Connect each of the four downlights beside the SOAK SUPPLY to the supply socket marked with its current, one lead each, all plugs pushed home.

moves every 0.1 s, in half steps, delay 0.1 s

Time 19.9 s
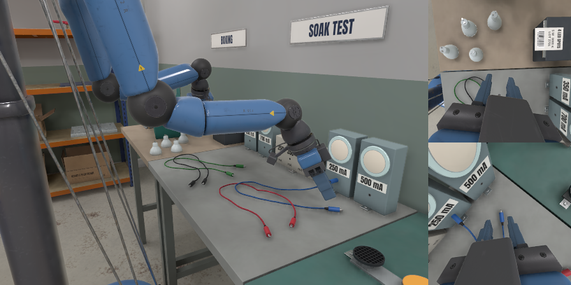C517 R572582417548587489477500403035e469518397 L484563534492594533597500525034e414519490

R500500500
hold
hold
R505514497500502500490
R510528498
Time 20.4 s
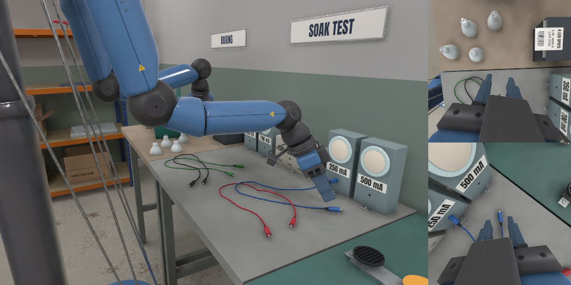C517 R572584416548587487476500403035e470518397 L484563534492594533597500525034e414519490

R512534497502502499500
R509532496
R507524497
R504516498
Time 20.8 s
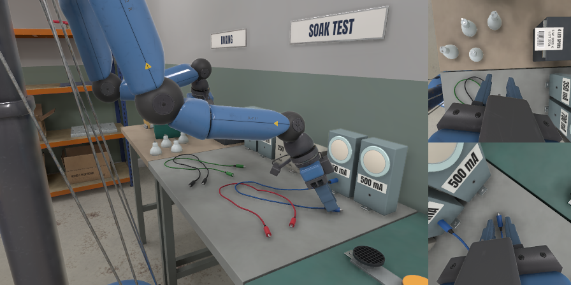C517 R575590416548587488475500403025e473517398 L484563534492594533597500525034e414519490

R502508499
hold
hold
hold
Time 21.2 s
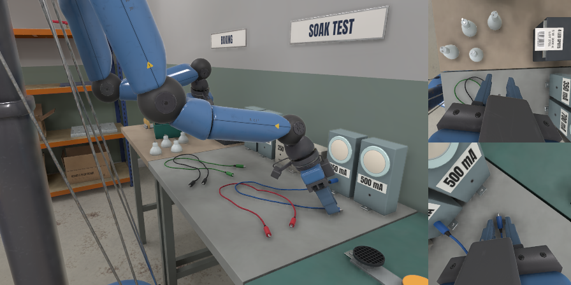C517 R575591416548587488475500403025e474517398 L484563534492594533597500525034e414519490

R500502500500500500475
hold
hold
hold
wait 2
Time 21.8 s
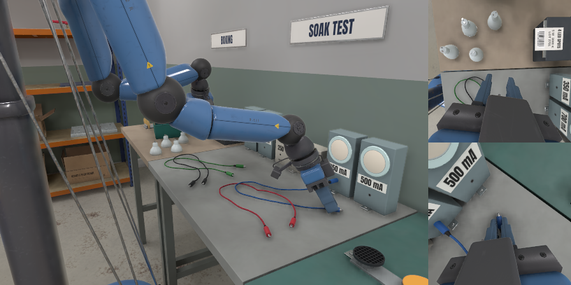C517 R575591416549587488475500403011e474517398 L484563534492594533597500525034e414519490

hold
hold
R500488500 L500500500500504500500
R500464500500496500500 L502500499500514500500
R496440511500490500500 L503498501500522500500
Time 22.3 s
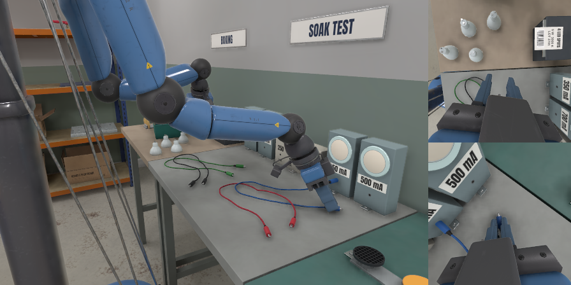C517 R575589416549587488475500403010e474517398 L484563534492594533598500522034e413519490

R487426528500484500500 L503498501500530500500
R476438553500480500500 L500498500500534500500
R464470579500478500500 L500500500500536500500
R460492594500478500500 L503500501500536500500
